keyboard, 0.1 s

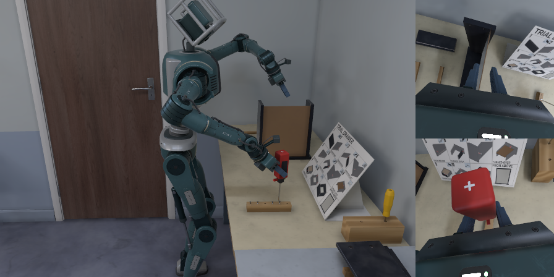R 280 650 1302, 67 69 26, 36 1 -93, 42. L 392 468 1807, 52 85 1, 2 -1 -100, 26. Base. Camera 829, 0 36 93, 100 1 0

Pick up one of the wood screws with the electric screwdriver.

R> x10
